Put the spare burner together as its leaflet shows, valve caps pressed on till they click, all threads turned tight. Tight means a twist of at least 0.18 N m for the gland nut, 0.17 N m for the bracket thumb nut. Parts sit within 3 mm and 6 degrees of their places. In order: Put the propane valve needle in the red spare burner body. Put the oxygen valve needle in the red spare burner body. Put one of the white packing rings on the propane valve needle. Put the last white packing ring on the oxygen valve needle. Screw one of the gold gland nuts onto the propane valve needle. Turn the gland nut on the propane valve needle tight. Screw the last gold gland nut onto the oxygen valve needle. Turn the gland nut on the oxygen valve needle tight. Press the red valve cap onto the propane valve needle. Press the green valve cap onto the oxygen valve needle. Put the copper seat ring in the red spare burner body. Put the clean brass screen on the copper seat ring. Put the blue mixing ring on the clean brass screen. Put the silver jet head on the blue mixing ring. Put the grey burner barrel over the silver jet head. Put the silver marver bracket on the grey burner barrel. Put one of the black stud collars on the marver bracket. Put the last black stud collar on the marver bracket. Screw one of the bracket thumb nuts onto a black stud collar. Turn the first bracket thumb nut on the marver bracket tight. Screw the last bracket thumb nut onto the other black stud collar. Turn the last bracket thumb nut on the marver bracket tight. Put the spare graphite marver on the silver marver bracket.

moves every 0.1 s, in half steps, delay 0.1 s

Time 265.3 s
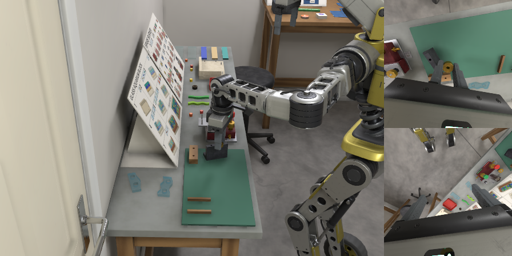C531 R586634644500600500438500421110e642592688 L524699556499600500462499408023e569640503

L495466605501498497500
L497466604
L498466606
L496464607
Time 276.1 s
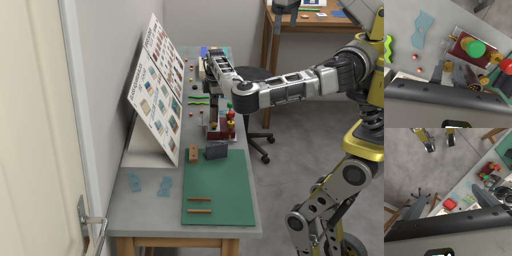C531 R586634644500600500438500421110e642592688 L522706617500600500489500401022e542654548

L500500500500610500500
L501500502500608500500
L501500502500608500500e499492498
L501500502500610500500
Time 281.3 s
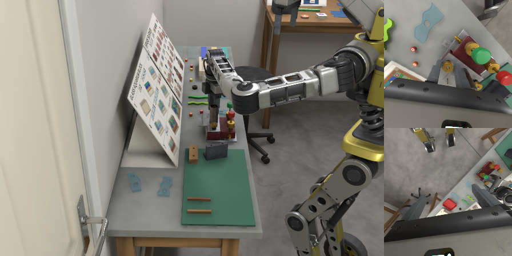C531 R586634644500600500438500421110e642592688 L521706618500600500559500419031e542655549

L500500500500392500500
L500502500500400500500
L500500500500436500500
L500500500500476500500
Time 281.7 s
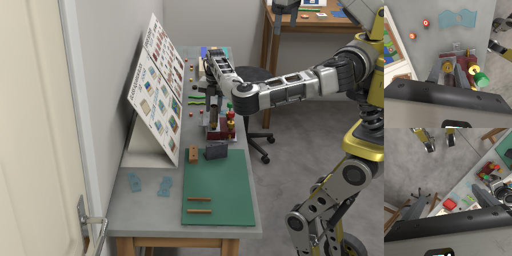C531 R586634644500600500438500421110e642592688 L521707618500600500598500481031e542656549

L500500500
L500500500500500500468
hold
hold
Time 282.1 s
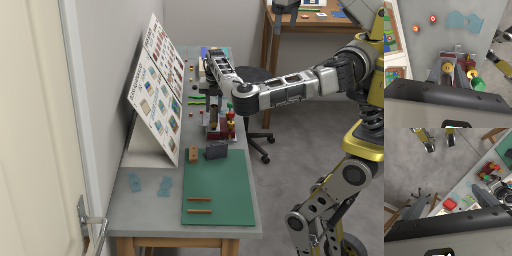C531 R586634644500600500438500421110e642592688 L521706618500600500599500486023e542657549

hold
L502500499500508500500
L502500499500546500500
L502500499500586500500e498492501
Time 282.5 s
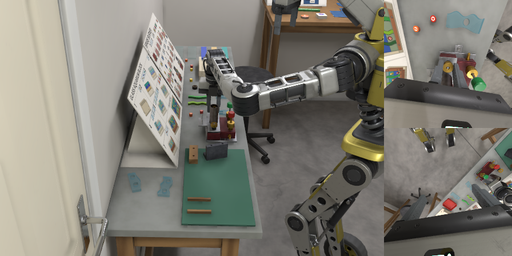C531 R586634644500600500438500421110e642592688 L521706618500600500596500472022e542656549

L502500499500606500500
L500500500500608500500
L500500500500608500500
L500500500500610500500e498490501
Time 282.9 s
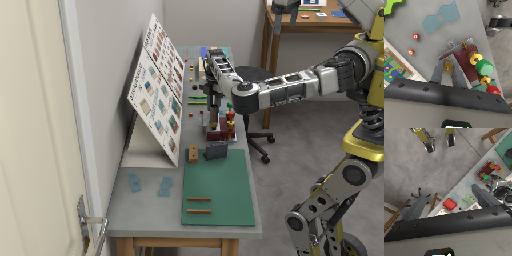C531 R586634644500600500438500421110e642592688 L521706618500600500557500417022e542655549

L500500500500610500500
L500500500500608500500
L500500500500608500500
L501500502500610500500
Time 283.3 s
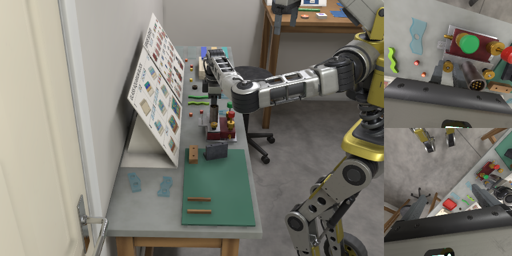C531 R586634644500600500438500421110e642592688 L521706617500600500479500402022e542654548

L501500502500610500500e498490501
L501500502500608500500
L501500502500608500500
L501500502500610500500
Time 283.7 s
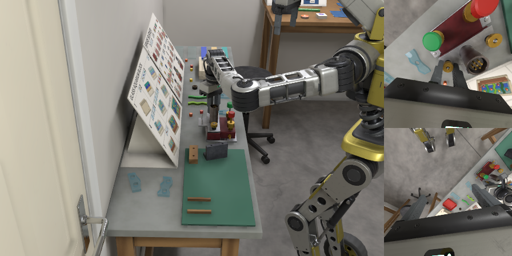C531 R586634644500600500438500421110e642592688 L521706617500600500415500447022e542653548

L501500502500610500500
L501500502500610500500
L501500502500610500500e499492498
L501500502500608500500
